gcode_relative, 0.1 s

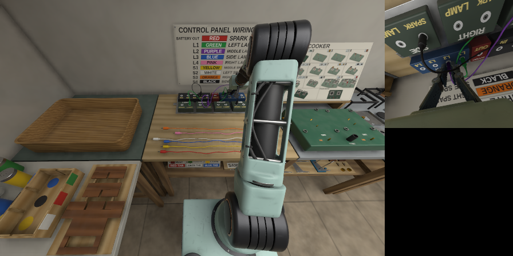R 729 -126 70, 58 -1 -81, 1 100 0, 12. Base. Camera -4 135 564, 65 0 -76, -1 -100 0

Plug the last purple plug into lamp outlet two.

G91 G1 X-0.7 Y0.1 Z-4.2 A0.0 B0.5 C0.0 S0.0
